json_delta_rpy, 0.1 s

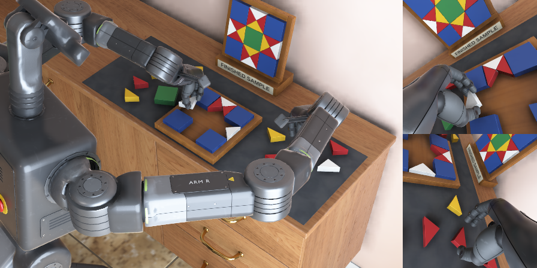R 659 -195 52, 0 0 -100, 46 89 0, 46, tips 15 16 124, 24 77 126, 7 77 126, -9 40 66, -21 39 59. L 538 91 56, 0 0 -100, -93 -38 0, 25, tips 15 -27 124, 24 -66 126, 6 -67 126, -10 -42 58, -22 -41 52. Camera -265 -959 1292, 43 54 -72, 78 -63 0

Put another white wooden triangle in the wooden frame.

{"right": {"position": {"x": -0.3, "y": -0.7, "z": -4.4}}, "left": {"position": {"x": 0.1, "y": 0.0, "z": -0.3}, "rotation": {"roll": 0.0, "pitch": 0.1, "yaw": 1.0}, "grip": 0.11}}
